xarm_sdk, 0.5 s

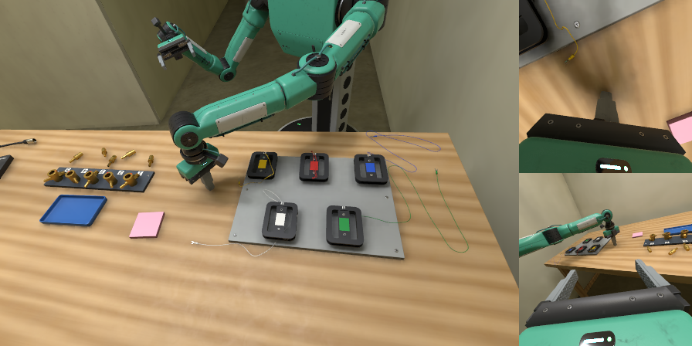R 574 -232 184, 40 90 -15, 90 -42 -15, 110. L 821 215 13, 0 0 -100, 100 6 0, 0. Camera 1005 724 586, -40 -55 -74, -71 70 -13
right.set_servo_cartesian([573.9, -232.2, 184.1, -136.3, -77.7, 22.0])
right.set_gripper_position(850)
left.set_servo_cartesian([820.9, 215.2, 12.8, 180.0, -0.1, 93.4])
left.set_gripper_position(0)

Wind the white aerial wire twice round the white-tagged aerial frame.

right.set_servo_cartesian([574.0, -232.1, 184.0, -136.4, -77.6, 22.0])
left.set_servo_cartesian([820.7, 216.1, 57.7, 180.0, 0.0, 93.4])
left.set_gripper_position(108)
